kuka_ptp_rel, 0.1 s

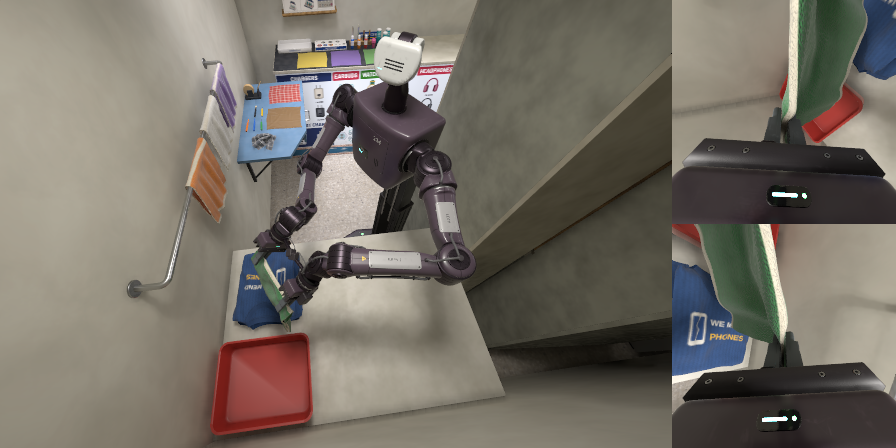R joints 48 -5 -55 77 31 -79 -64, 670 81 429, 76 -2 -65, 64 -2 76, 5. L joints 80 59 -82 100 -46 -33 23, 673 265 427, 77 -2 -64, -64 1 -77, 8. Torso joints 941. Base. Camera 618 513 1212, -28 -44 -85, -83 56 -2

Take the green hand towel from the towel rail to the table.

R: PTP_REL {A1 -0.08, A2 0.02, A3 0.19, A4 -0.02, A5 -0.10, A6 0.11, A7 -0.06}
R: GRIP(0.0)
L: PTP_REL {A1 0.02, A2 -0.20, A3 -0.01, A4 -0.16, A5 -0.06, A6 -0.05, A7 0.02}
L: GRIP(5.9)
SET_base({forward -2.7, left 3.7, turn_left 3.16})
